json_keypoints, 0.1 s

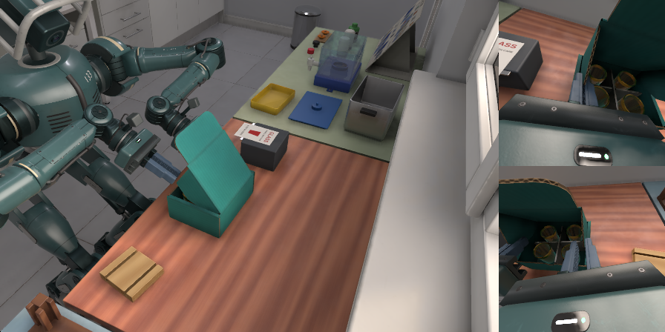R 487 -75 140, 86 12 -50, 20 -97 12, 14. L 519 89 97, 91 2 -41, 3 -100 1, 2. Base. Camera 923 -613 733, -32 70 -63, 89 45 5
{"right": {"points": [384.0, -89.2, 199.9, 483.9, -58.5, 138.4, 490.7, -91.6, 142.5]}, "left": {"points": [409.8, 86.3, 145.7, 519.7, 77.8, 97.1, 519.1, 99.8, 96.9]}, "base": [0.0, 0.0, 0.000]}

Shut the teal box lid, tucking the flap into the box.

{"right": {"points": [387.1, -98.2, 232.4, 479.1, -60.7, 162.9, 490.5, -92.1, 169.4]}, "left": {"points": [409.9, 85.2, 145.3, 520.0, 78.4, 97.2, 519.4, 98.9, 97.2]}, "base": [0.1, 0.1, 0.000]}
